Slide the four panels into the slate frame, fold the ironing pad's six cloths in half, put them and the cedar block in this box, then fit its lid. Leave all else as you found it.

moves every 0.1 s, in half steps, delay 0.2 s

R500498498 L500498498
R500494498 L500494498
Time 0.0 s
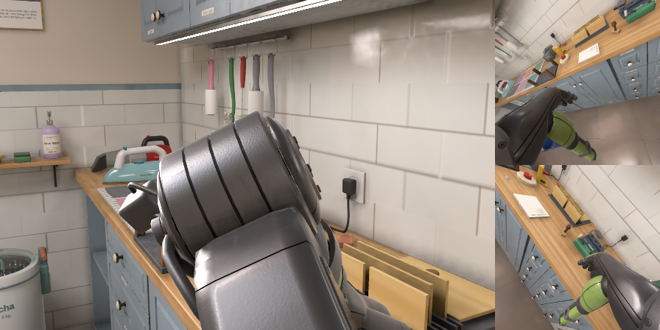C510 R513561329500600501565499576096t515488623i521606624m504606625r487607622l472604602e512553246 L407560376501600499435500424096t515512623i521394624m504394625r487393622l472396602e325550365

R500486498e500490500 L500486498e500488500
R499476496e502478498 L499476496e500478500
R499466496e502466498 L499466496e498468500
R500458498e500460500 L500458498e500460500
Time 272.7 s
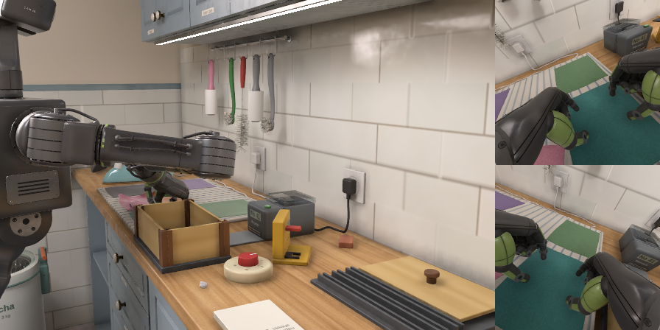C510 R443591584485594531590499544028t514517624i515576625m506543574r490540566l479539560e480540503 L434591607515594469410500457027t515482624i515424625m507457574r490460566l479461559e334552643

L500500498
hold
hold
hold
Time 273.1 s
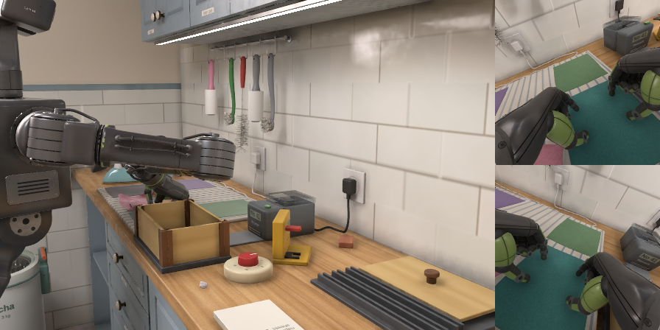C510 R443592584486594531590499544028t514517624i515576625m506543574r490540566l479539560e480540503 L434592607515594469410500457027t515482624i515424625m507457574r490460566l479461559e334553643

R500502498 L499500496
R500504498 L501504496
R500504498 L501506494
R500504498 L501504494
R498506498 L501506494
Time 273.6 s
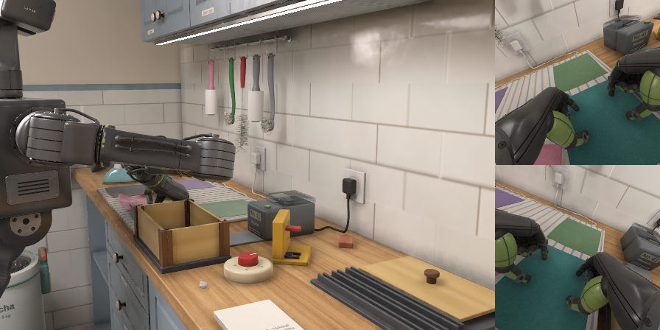C510 R444593585486594531590499544028t514517624i515576625m506543574r490540566l479539560e480540503 L434593606515594469410500456027t515482624i515424625m507457574r490460566l479461559e334553643

Rt501501500
hold
R500506500
hold
Lt501500500
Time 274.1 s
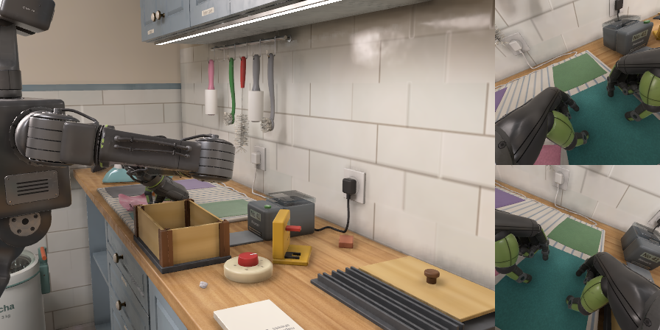C510 R443593585485594531590500544028t514517624i515576625m506543574r490540566l479539560e480541503 L434593606515594469410500457028t514483624i515424625m507457574r490460566l479461559e335553643

Lt502500500
Rt502500501
L499506496500500502500t502500501
hold
R500504498
hold
L499508496
hold
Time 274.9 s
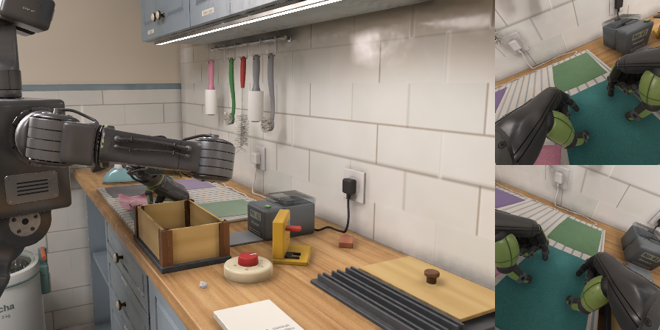C510 R443593585485594531590500544028t516517625i515576625m506543574r490540566l479539560e480540503 L434593606514594469410499457027t515483625i515424625m507457574r490460566l479461559e335553643

Rt502500500
hold
R498504498500500500500
R498506498500500502500 L499506496t501500500
Rt501500500 Li500499500
R500504498
Lt501500499
hold
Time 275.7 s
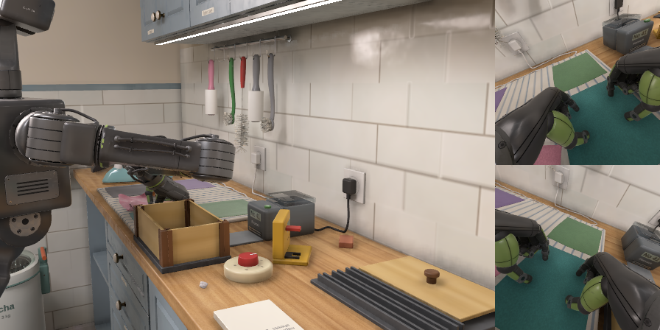C510 R443593585485594531590500544028t516517625i515576625m506543574r490540566l479539560e480541503 L434593606514594469410499457028t515483624i515424625m507457574r490460566l479461559e335553643

Rt500501500i500500501
Lt499500500
hold
R498506498t499508499i501493499m500500499r500500499l500500499 L497506496498500502500t500494500i501506500r500500499l500500499
R498506498498500502500t500515497i502486497m500500497r500500497l500500497 Lt500487498i501513498m500500497r500500497l500500497
Rt500517497i502483497l501500497 Lt501483497i502518497l501500497
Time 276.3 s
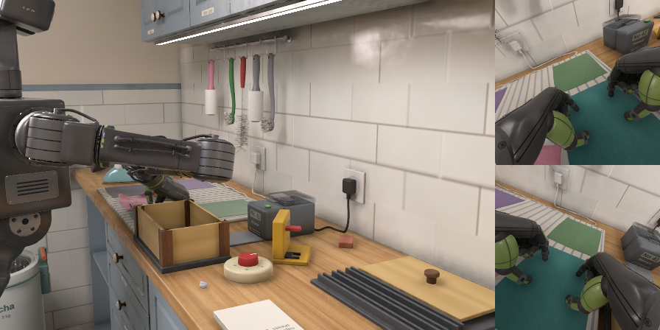C510 R444593585485594531590500543026t516518625i515575626m506543574r490540566l479539560e480541503 L434594606514594469410500456027t516483624i515424625m507457574r490460566l479461559e335553643

Rt500513497i501486497m500500497r500500497 L497506494t500486497i501516496m500500497r500500497
Ri500493499m500500497r500500497l501501497 L497506494t500490498i501511497m500500497r500500497l501499498
R498502498t499501500i500499500m500500497r500500497 Lt499497500i500504500m500500497l500500498
R498502500t499498502i499503502m500500497r500500497l500500498 Lt499502502i499498502m500500497r500500497l500500498
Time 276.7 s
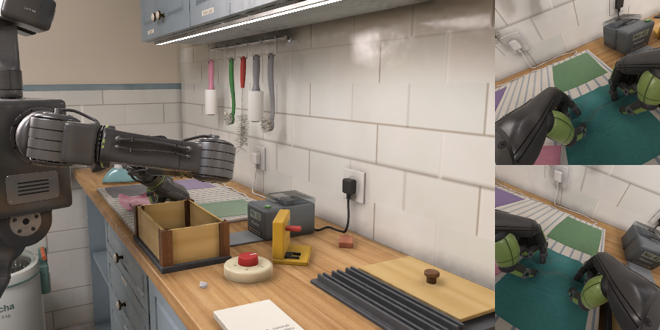C510 R444594585485594530590501543001t517535621i517558622m507543571r490540562l479539557e480541503 L434594606514594469410499457002t517466621i517441622m507457570r490460562l479461556e335554642

R498504500t499496502i499504502m500500497l500500498 L499504496t499504502i499496502m500500497l500500498
Rr499501499l500501499 L499506496m500500497r500499498
Rt499496502m500501500r499502500l500501500 Lt499504502m500499499l500499499
Rm500500502r500501501l500500501 Lt499505502i499497502m500499501r499499501l500500501
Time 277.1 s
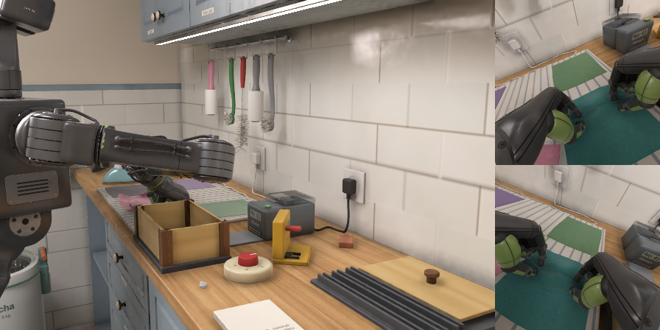C510 R443594585485594531590501543000t516536622i516558623m507544566r490540559l479540553e480541503 L434594606514594469410499457000t516464622i516441623m507456565r491460559l479460553e335554642

Rt499495502i499505502l500500501 Li499496502m500500502
R498506498t499493502i499506502m500500502r500500502l500500502 Lt499507502i499495502m500501503r500500503
Rt499490502i499508502m500500502r500499503l500499504 Lt499509502i499492501m500502504r500500504l500500503
Rt499489502i499510502m500500502r500498503l500499504 Lt499510502i499490502m500502504r500501504l500500503
R500506498t499489502i499510502m500500502r500499503l501499503 Lt499511502i499490502m499501503r500500504l500500503
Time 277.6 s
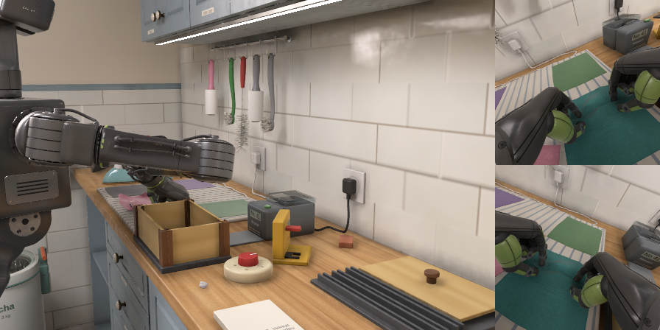C510 R443593585485594531590501543002t516535623i516559624m507544569r490541562l478540556e480541503 L434594606514594469410499457002t516465623i516441624m507457569r490459562l478460555e335554642

Rt499489501i499511501m499500502 Lt499511502i499490502m499500502r500500502
R500506498t498490501i498511501m499500502r500500502 L498508498t499511501i499489501m500499502r500500502l500500502
Rt498491501i498511501m500500502r500501501 Lt498511501i498489501
Rt497492501m500500502r500501501 Li498490501m500499501
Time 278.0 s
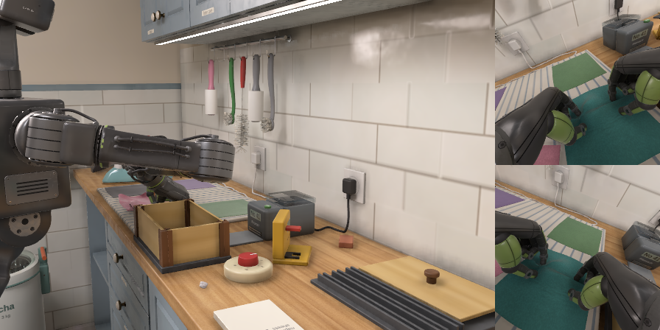C510 R443593585484594531590501543011t516528624i516565624m506543571r490539564l479539559e480541503 L434594606514594469410499457009t516471624i516436625m506458572r490460565l478460558e335553642

Ri498509502m500500502 L498508498t497507501m500499501l501501501
R499506496t498499501i499502502 Lt498501501i499498501
Rt500506499i501497500 Lt499495500i500504500r500500499l501500499
Rt501516497i501489497m500500497r500500497l500500498 Lt500487498i501511498m500500497r500500497l500500497
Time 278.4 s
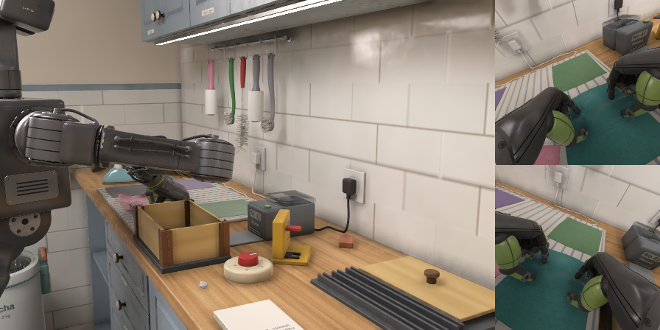C510 R443593585484594531590501544018t515523624i515569625m506543574r490540566l479539559e480541503 L434594606514594469410499457018t516476624i515431625m507457574r490460566l479461560e335553642

Rt501521495i502483495 Lt501481495i503517495
Rt501515496m500500497r500500497l501500497 L498508498t500482495i502515495m500500497r500500497l501500497
R498502498i501493498m500500497r500500497 Lt499489497i501507498m500500497r500500497
Rt500501500i500499500m500500497l501501497 Lt499498500i500500501m500500497r500500497l501499498
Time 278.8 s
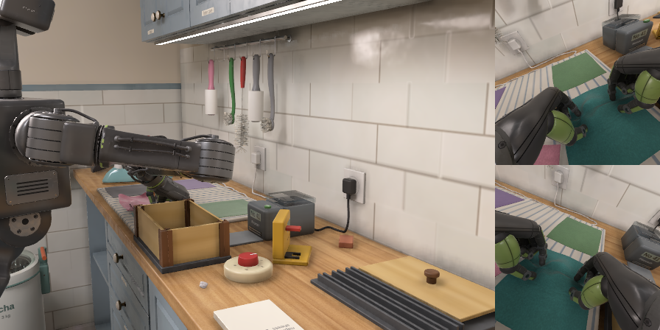C510 R443594585484594531590501543000t517540621i517556622m506543571r491540563l479539557e480541503 L434594606513594468410498457000t517462621i517445622m507457571r490460563l479461557e335554642

Rt499498501i499502501m500500497r500500497 Lt499501501i500498502m500500497r500500497l500500498
Rt499497502i499503502m500500497l500500498 Lt498502501i499497502m500500497r500500497l500500498
Rt499496502i499504502m500500497r499501498l500501499 Li499497501r500499498l500499498
Rm500501499r499501500l499501500 Li499497501m500499499l500499499
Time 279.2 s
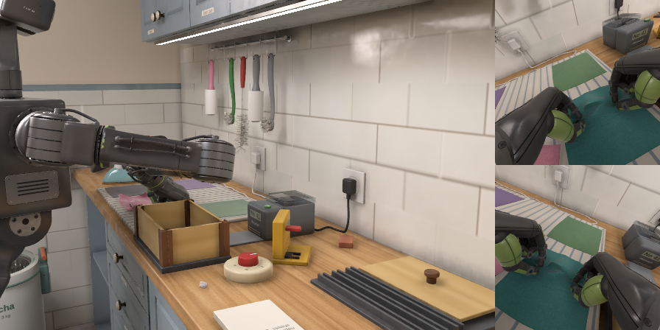C510 R443594585484594531590501543000t516540622i516556623m506544567r491540559l479540554e480541503 L434594606514594469410499457000t517463622i517444623m507456567r490460559l479460554e335554642

Rt499495501i499505501m500500501r500501501l500500501 Lt499503501i499496501m500500501r500499501l500500501
R500504500t499494502i499506502m500500509r500500507l500499506 L500506498t499506502i499495502m499500509r500500508l500502507
Rt499501500i500500501m500500507 Lt499500501i500500501m499500507r500500506l500501506
R498506498t500508498i501493498m500500502r500500501l500500501 Lt500493498i501506498m500500502r499500501l500500501
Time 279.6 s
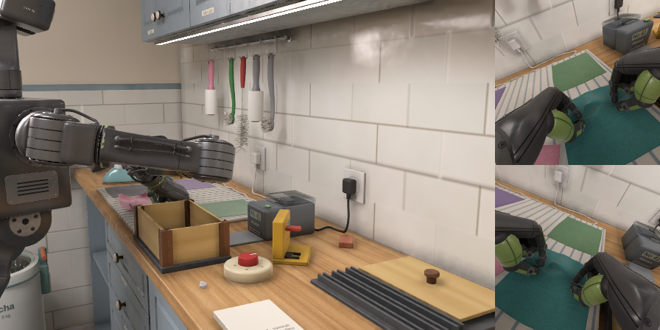C510 R443594585484594531590501543000t516538622i516557623m506544567r490541560l479540554e480541503 L434594606514594469410499457000t516463622i516443623m507456567r490459560l479460554e335554642

Rt501513496i502489496m500500497r500500497l501500497 L497508496t501487496i502511496m500500497r500500497
Lt500487496r500500497l501499497
Ri502490496m500500497r500500497l501501498 Li501510496m500500497r500500497l501499498
Rm500500497r500500497l500501498 Lm500500497r500500497l501499498
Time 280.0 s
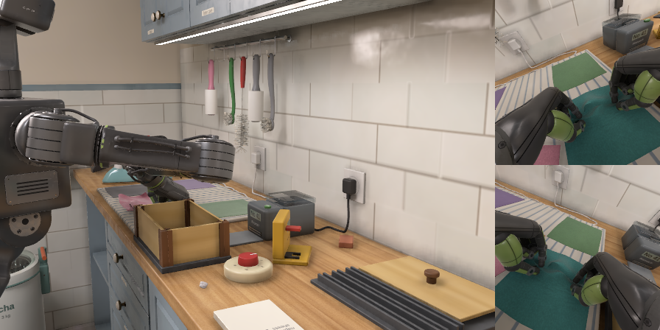C510 R443594585485594531590501543000t516541622i517556624m507544570r490541562l479539556e480541503 L434594606514594469410499457000t517461622i517444623m506456570r490460562l479461557e335554642

Ri501489496m500500497l500500498 Li502511496m500500497l500500498
R500504500m500500497r500501497l500500498 Li502511496m500500497r500499497l500500498
Rm500500497l500501498 Lm500500497l500500498
Rt501511496m500500497l500501498 Lt500488496m500500497l500499498
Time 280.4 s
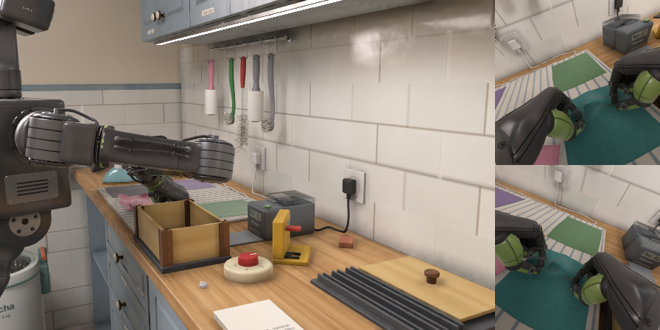C510 R443594585484594531590501543000t516541622i516555624m507544567r490540559l479540554e480541503 L434594606514594469410499457000t517461623i517444624m506456567r490459559l479460554e335554642

Rm500501498r499501498 Lm500499498r499499498
Rm500501498l500501499 Lm500499498l500499499
Rr499501499 L498506498r500499499
R500500498 L498502498
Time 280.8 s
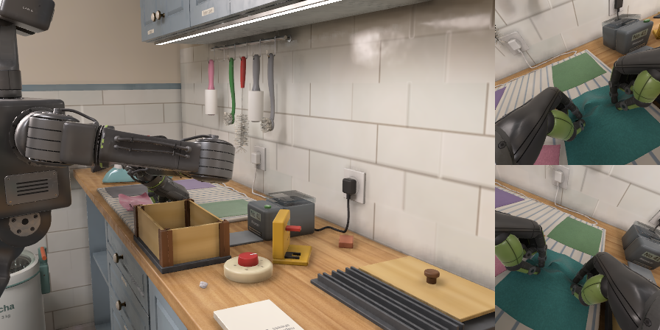C510 R443594585484594531590501543000t516541622i516555624m507545563r490542556l478542551e480541503 L434594606514594469410499457000t517461623i517444624m506455563r490458556l478458551e335554642

R500492498r500501500 L498496498i502512496r500499500
R499480496500500498500i502489496 L498484498
R497470496t500506498i501494498 L498472498t500488496
R497462496t499502500i500498500 L498462500t500490497i501510496
R499456496 L498456500t499495499i500505499
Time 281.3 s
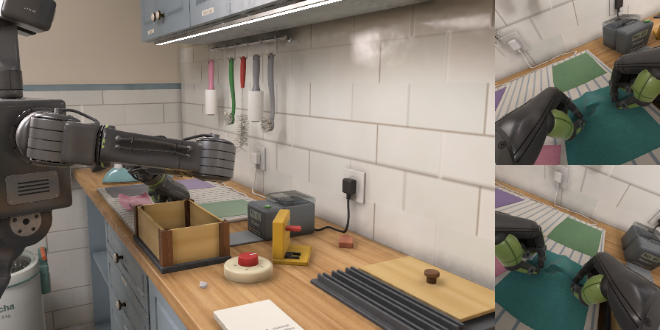C510 R444590585485594530590500543000t516541622i516555624m507545563r490543556l478542551e480539503 L434591606513594469410498456000t516460623i517445624m506455563r490457556l478458551e335552643

R504454497i501497499m500500501 L500454500t499497499i500504499
R506454499t500504499i501496499 L504454497
R508456499500498500500 L506454497t500496499i501505499m500500501
R508458499 L506456499
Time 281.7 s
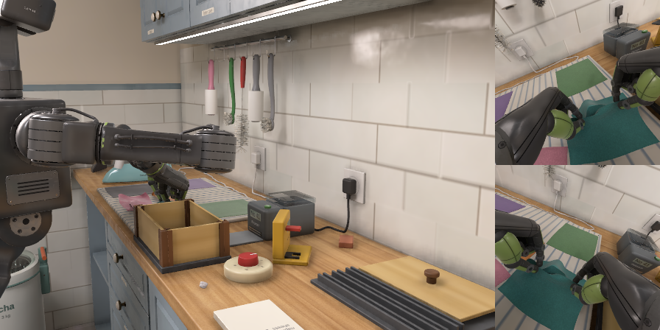C510 R444582584485594530590500543000t516541623i517556624m507545563r490543556l478542551e481534503 L434583606513594469410498457000t516460623i516445625m506455563r490457556l478458551e337548644

R506462497i500495498 L506462499i501505498
R506468497 L506468497t500494498i501506498
R504476497 L506474497
R504482499 L504482497
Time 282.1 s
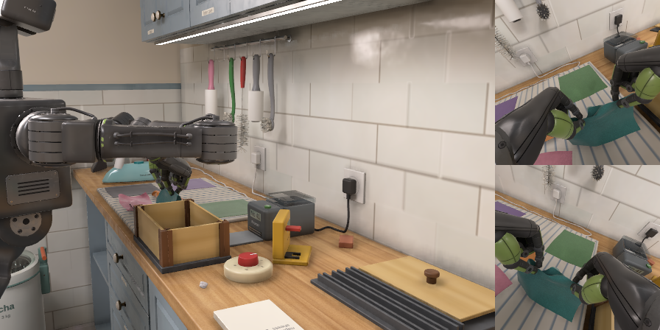C510 R446574584485594530590500544000t516541623i516556625m507545563r490543556l478542551e481529501 L436574606513594469410498457000t516460624i517445625m506455563r490457556l478458551e339545645

hold
hold
hold
hold
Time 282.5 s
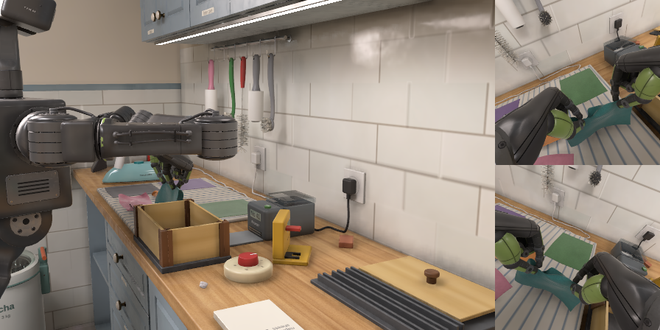C510 R447571584485594530590500544000t516541623i516556624m507545563r490543556l478542551e481528501 L437571606513594468410498457000t516460624i517445625m506455563r490457556l478458551e341544645

hold
L498500498500498500500
hold
hold
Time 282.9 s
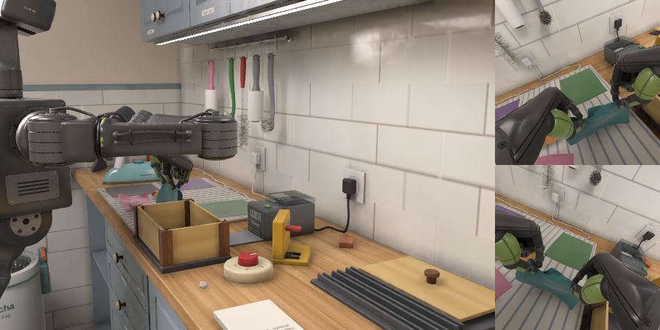C510 R447571584485594530590500544000t516541623i516556624m507545563r490543556l478542551e481528501 L436572606514594468410498456000t516460624i517445625m506455563r490457556l478458551e340544645

hold
hold
hold
hold
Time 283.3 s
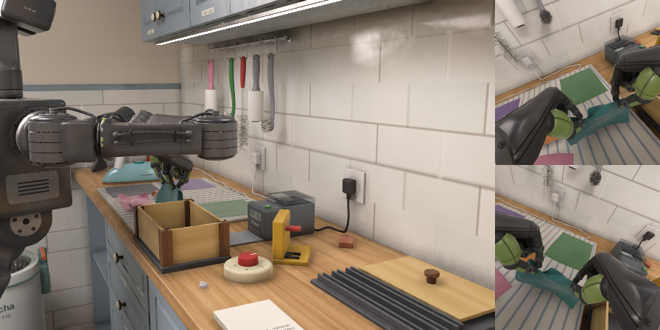C510 R447571584485594530590500544000t516541623i516556624m507545563r490543556l478542551e481528501 L436572606514594468410498456000t516460624i517445625m506455563r490457556l478458551e340544645

hold
hold
hold
hold
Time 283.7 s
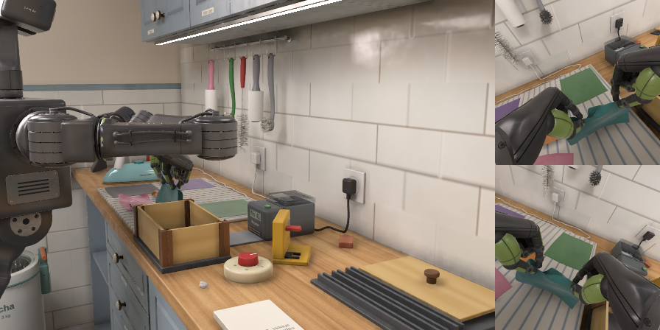C510 R447571584485594530590500544000t516541623i516556624m507545563r490543556l478542551e481528501 L436572606514594468410498456000t516460624i517445625m506455563r490457556l478458551e340544645

L500498498
hold
hold
hold
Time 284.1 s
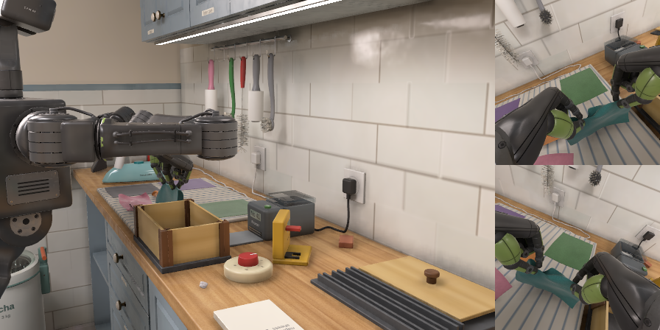C510 R447571584485594530590500544000t516541623i516556624m507545563r490543556l478542551e481528501 L437572606514594468410498456000t516460624i517445625m506455563r490457556l478458551e340544645

hold
hold
hold
R497502496 L498502498
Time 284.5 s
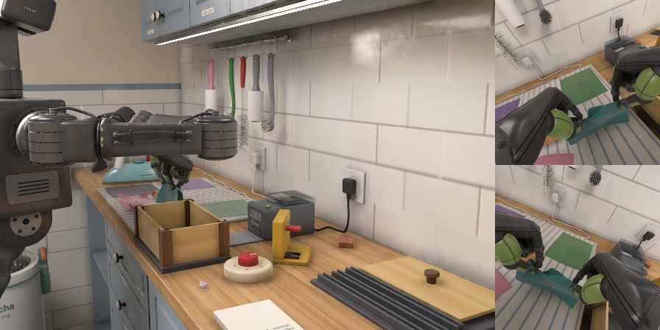C510 R447571584485594530590500544000t516541623i516556624m507545563r490543556l478542551e481528501 L437572606514594468410498456000t516460624i517445625m506455563r490457556l478458551e341544645

R497508496502500500500 L498506498502500498500
R495512497 L495512497
R491516493 L491514495
R484518490 L483516493
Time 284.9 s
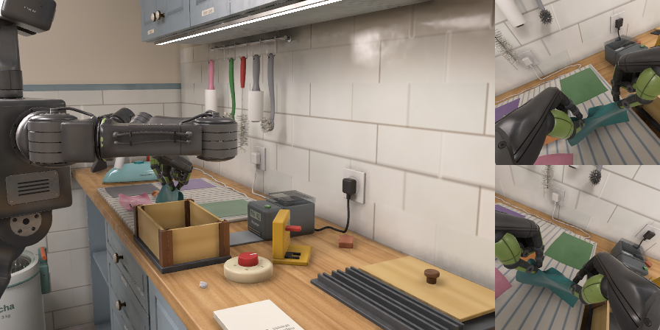C510 R446573584485594531590500544000t516541623i516556624m507545563r490543556l478542551e481529501 L436574606514594469410499456000t516460624i517445625m506455563r490457556l478458551e340545645

R478518487 L476516488
R473516486 L473516486
R471516484 L473516486e478502501
R473518486 L473518486
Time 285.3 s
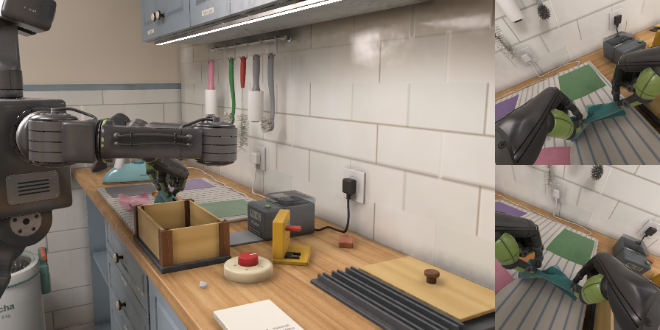C510 R442577582485594531590500544000t516541623i516556624m507545563r490543556l478542551e481532502 L432577604515594469410499456000t516460624i517445625m506455563r490457556l478458551e336547644

R473520486 L473518486
R475520486 L475520486
R475520486 L475520486
R475520486500500498500 L475518486
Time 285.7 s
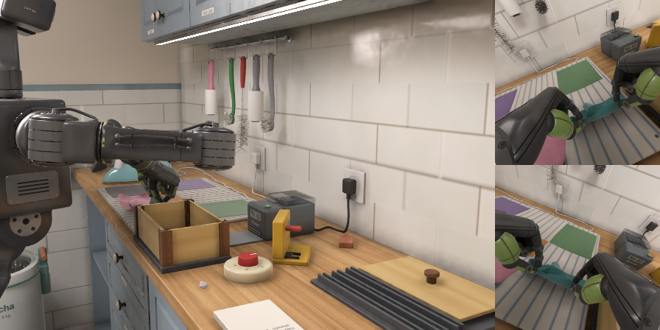C510 R436582579485594531590500544000t516541623i516556624m507545563r490543556l478542551e480535505 L426582601515594469410499456000t516460624i517445625m506455563r490457556l478458551e331548644

R476522488 L476520488
R478522487 L478522487
R478524487 L480524487
R482522489 L484522490
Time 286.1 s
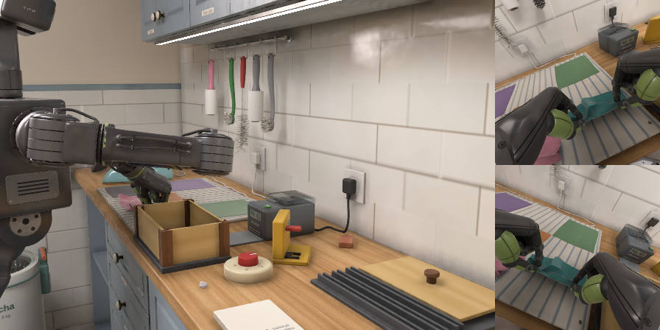C510 R431587577486594531590499544000t516541623i516556624m507545563r490543556l478542551e479539508 L421587599515594469410500456000t516460624i517445625m506455563r490457556l478458551e327551643

R487518492 L487518492
R491514493 L491512493
R493510495 L493508495
L497504496
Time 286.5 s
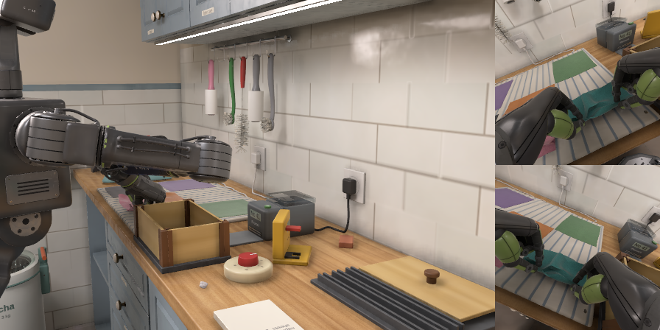C510 R428592575486594531590499544000t516541623i516556624m507545563r490543556l478542551e477543510 L418591597515594469410499456000t516460624i517445625m506455563r490457556l478458551e324553643

hold
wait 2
Rt500502499i500497499m500500501r500500501l501499501 Lt500496499i500504499m500500501r500500501l500500501
Rt500496500i500503500m500500502r500498504l500500503 Lt499503500i499497500m500500502r500500503l501501504
Rt500488501i499509501m499500506r500498508l501497505 Lt499511500i498490500m500501507r500504505l501502506
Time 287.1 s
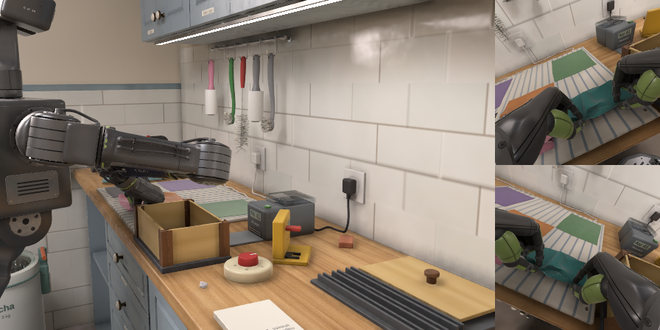C510 R428592575486594531590499544000t515541623i516556624m507545564r490543556l478542551e477543510 L418592597515594469410499456000t516460624i517445625m506455564r490457556l478458551e324553642

Rt500486501i499511501m499499509l500499504 Lt499513501i498488501m500501509r500502504l501502506
Lt500510501i499491501
Rm500499504r500500502l500500502 Li500496500m500501503r500500502l500501502
Rm500500502r500500502 Lm500500502r500500502l500500502
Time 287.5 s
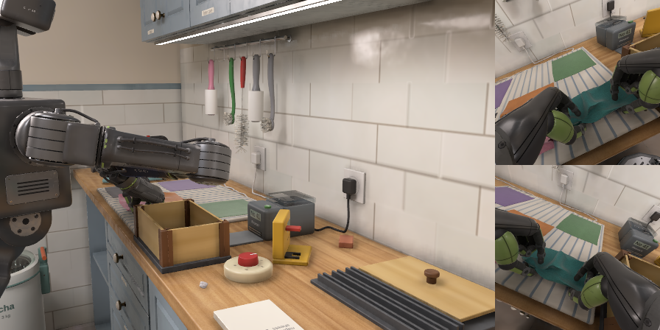C510 R428592575486594531590499544012t515528624i515566625m506544572r490541564l478540556e477543510 L418592597515594469410499456012t515472624i515434626m507456573r490460562l479461558e324553642

Rl500500502 Lr500500502l500500501
Lr500500502
Rr500499500l501500501 Lr500500502
Lr500500502
hold
Rl500499501
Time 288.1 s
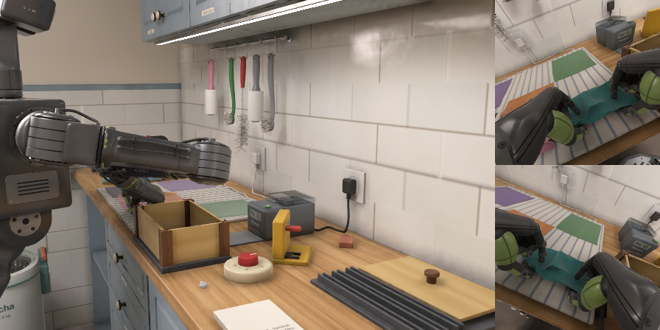C510 R428592575486594531590499544014t515526624i515567625m506544574r490540566l479539560e477543510 L418592597515594469410499456014t515474625i515433625m507456575r490460566l479461560e324553642

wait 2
R500488498i500501500 L498488498t500501500i500499500
R499476496t500499500i500502500 L497476496t500502500i500498500
R500462498 L500462498
R506452501t500496500i500504500 L504452501500500498500t500503500i500496500
R524454510 L522454511
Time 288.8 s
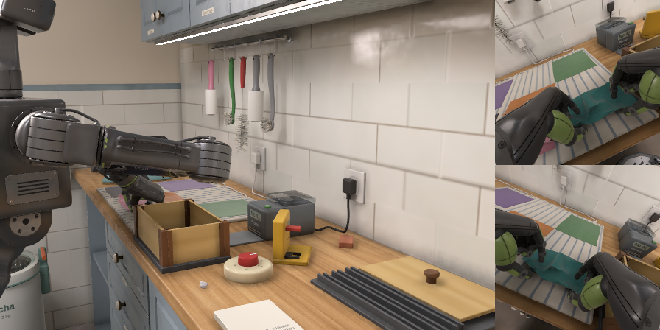C510 R428587575486594531590499544016t515525624i516568625m506544574r490540566l478539560e478541510 L418587597515594469410499456016t515475625i515432625m507456575r490460566l479461560e324551643

R544462521500500502500t500495500i500505500 L542462520t500505500i500495500e536480508
R559472529 L559472529e546482507
R566480532t500495500i500504500 L568478534t500505500i499496500
R568482534t500497500 L570482533
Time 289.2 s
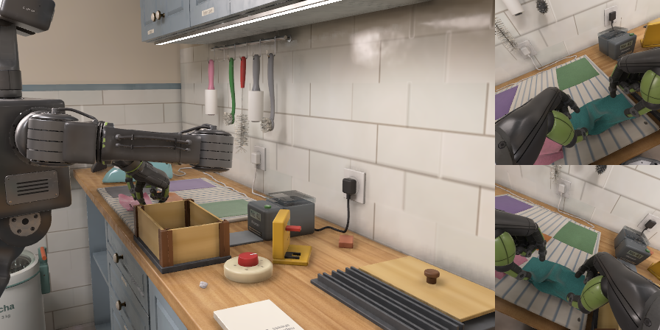C510 R437579580485594531590500544023t515520624i516574625m506544574r490540566l478539560e480534505 L426579602515594469410500456023t515480625i515426625m507456575r490460566l479461560e331547645

R568486534i499502500 L568486536
R568492536 L568492536
R570498535 L568498536
R570502533 L568502536
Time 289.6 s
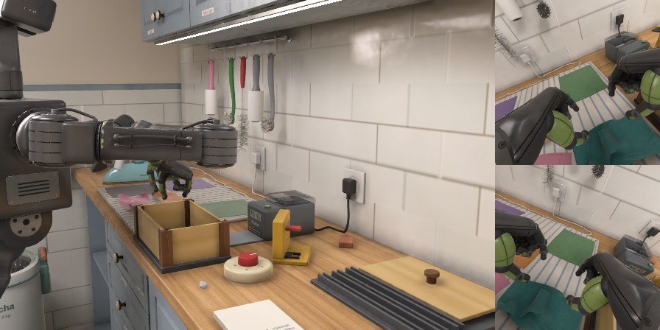C510 R450577587485594531590500544027t515518624i515576625m506544574r490540566l478539560e482532499 L440577609515594469410499456027t515483625i515424625m507456575r490460566l479461560e343546644

R570504533 L570504535
R570504533 L570504535502500500500
R568504534502502500500 L568502534e556492483
R560502531 L560502531e550488484
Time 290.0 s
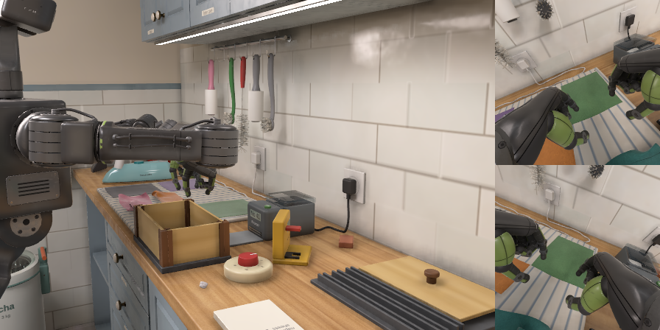C510 R468578596485594531590500544028t515518624i515576625m506544574r490540566l478539560e482532498 L458578618514594469410499456028t515483625i515424625m507456575r490460566l479461560e355546641

R548500525 L548502525
R533500517 L535502519
R522498511 L522498511
R511498504 L509496507
